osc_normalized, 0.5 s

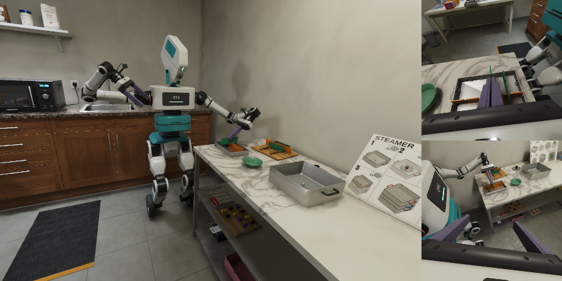R 314 -248 320, 19 73 -66, 89 -41 -20, 128. L 475 280 88, 0 -77 -64, -100 1 0, 2. Base. Camera 1523 -412 466, -84 44 -31, 45 89 5

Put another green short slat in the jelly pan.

[0.000, 0.000, 0.000, 0.000, 0.000, 0.000, -1.00, 0.002, -0.001, -0.170, 0.000, 0.000, 0.000, 1.00, 0.000, 0.000, 0.000]
